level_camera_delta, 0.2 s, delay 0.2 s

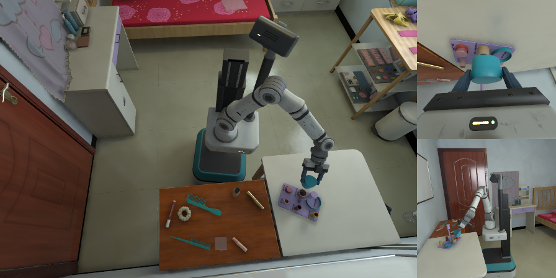R 552 1082 298, -8 77 -63, 99 1 -11, 69. Base. Camera 1194, 2 90 44, 100 -2 0

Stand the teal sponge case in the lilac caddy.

R542537422500497500495 B500500500
